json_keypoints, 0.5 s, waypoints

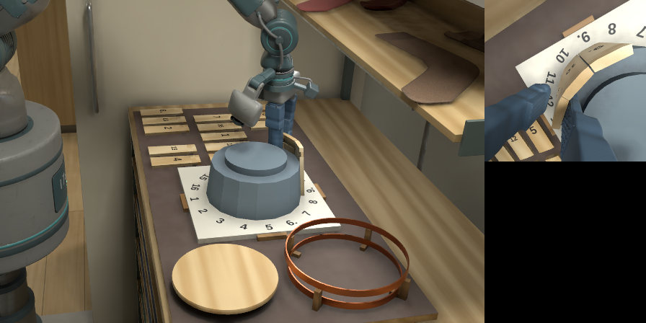R 636 -46 122, 7 7 -99, -65 -75 -10, 20. Base. Camera 347 -1234 701, 16 87 -46, 99 -15 5
{"arm": {"points": [627.7, -54.8, 241.1, 649.0, -30.7, 123.7, 622.9, -61.1, 119.6]}, "base": [0.0, 0.0, 0.000]}

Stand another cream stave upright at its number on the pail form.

{"arm": {"points": [623.4, -40.3, 283.6, 652.9, -9.4, 167.4, 615.1, -55.9, 161.1]}}
